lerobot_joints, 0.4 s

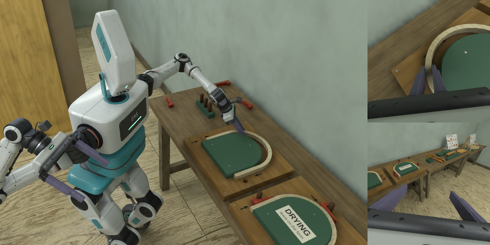R joints 114 125 -36 135 -54 89 22, 242 -387 403, 86 11 -50, 8 -99 -8, 128. L joints 83 83 -93 114 -125 60 59, 511 455 58, 55 18 -82, 29 -96 -1, 18. Torso joints 304. Base. Camera 744 -891 1157, -31 72 -62, 91 41 3
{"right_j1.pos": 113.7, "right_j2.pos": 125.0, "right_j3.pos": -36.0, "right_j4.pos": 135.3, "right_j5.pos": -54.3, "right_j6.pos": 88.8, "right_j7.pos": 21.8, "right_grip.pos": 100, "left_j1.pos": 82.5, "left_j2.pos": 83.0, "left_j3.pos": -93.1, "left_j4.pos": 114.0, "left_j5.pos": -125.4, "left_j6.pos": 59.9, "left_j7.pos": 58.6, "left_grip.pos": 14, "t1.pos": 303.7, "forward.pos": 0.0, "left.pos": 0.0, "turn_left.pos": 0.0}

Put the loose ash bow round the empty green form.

{"right_j1.pos": 113.7, "right_j2.pos": 125.0, "right_j3.pos": -36.0, "right_j4.pos": 135.3, "right_j5.pos": -54.3, "right_j6.pos": 88.8, "right_j7.pos": 21.8, "right_grip.pos": 100, "left_j1.pos": 82.3, "left_j2.pos": 83.0, "left_j3.pos": -93.1, "left_j4.pos": 114.2, "left_j5.pos": -125.4, "left_j6.pos": 59.7, "left_j7.pos": 58.8, "left_grip.pos": 26, "t1.pos": 303.8, "forward.pos": -0.1, "left.pos": 0.1, "turn_left.pos": 0.0}
